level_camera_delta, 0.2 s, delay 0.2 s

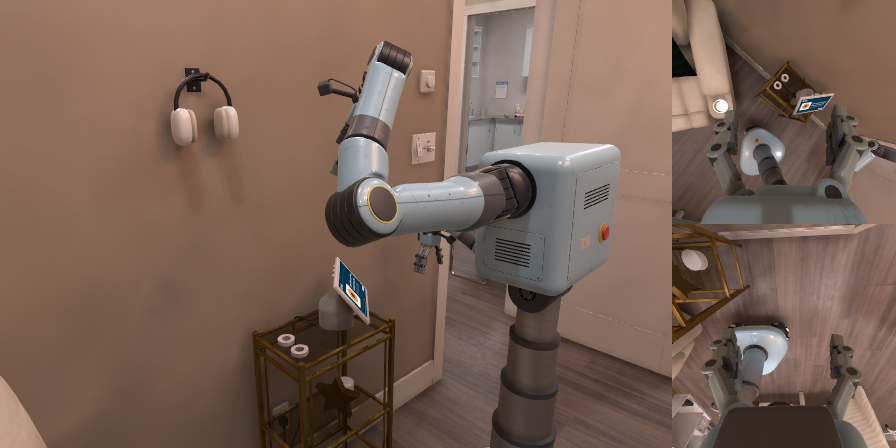R 340 652 1590, 2 100 -3, 74 0 67, 104. L 5 153 994, -42 83 38, 19 -33 92, 104. Camera 1451, 0 29 96, 100 1 0

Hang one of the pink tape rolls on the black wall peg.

R502552497498500498500 L500544499501500500500
